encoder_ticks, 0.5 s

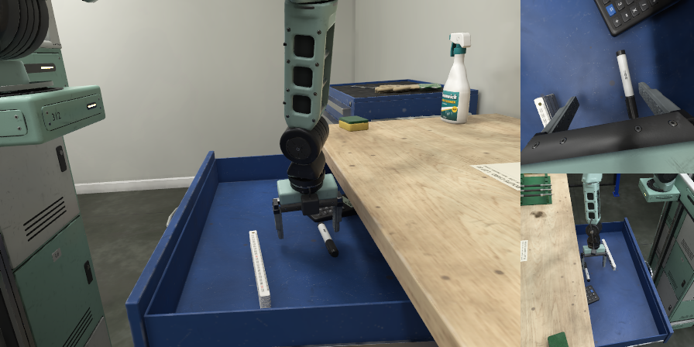R joints -7 70 21 108 -143 4 -117, 622 129 41, 4 31 -95, 100 4 5, 108. Torso joints 799. Camera 546 -582 395, -2 95 -30, 100 0 -7
1967,2843,2284,3280,425,2097,718,108,799

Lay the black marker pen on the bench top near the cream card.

1960,2883,2284,3244,421,2104,715,108,799
